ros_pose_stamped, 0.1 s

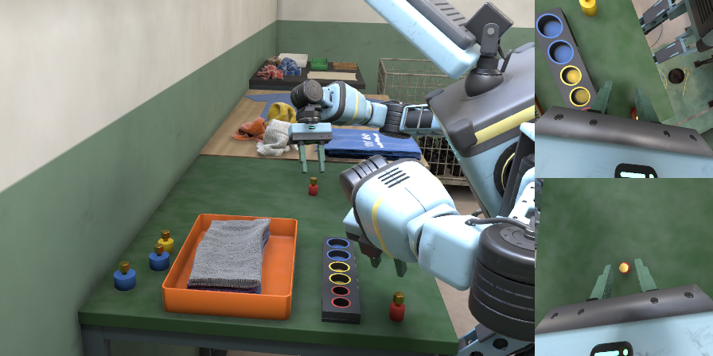R 469 -300 75, -16 48 -86, 94 33 1, 38. L 298 201 71, -25 -42 -87, -86 51 0, 40. Base. Camera 395 1073 530, 13 -93 -33, -99 -15 2
right_pose: {position: {x: 0.4691, y: -0.3004, z: 0.0747}, orientation: {x: -0.556, y: -0.789, z: -0.154, w: 0.213}}
right_gripper: {position: 0.0379}
left_pose: {position: {x: 0.2983, y: 0.2014, z: 0.0714}, orientation: {x: 0.479, y: -0.840, z: 0.126, w: 0.222}}
left_gripper: {position: 0.0396}
base: {forward: 0.0000, left: 0.0000, turn_left: 0.000}

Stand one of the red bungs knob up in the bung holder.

right_pose: {position: {x: 0.4677, y: -0.3006, z: 0.0694}, orientation: {x: -0.556, y: -0.789, z: -0.154, w: 0.212}}
left_pose: {position: {x: 0.2975, y: 0.2040, z: 0.0661}, orientation: {x: 0.480, y: -0.839, z: 0.126, w: 0.222}}
base: {forward: 0.0000, left: -0.0002, turn_left: 0.000}
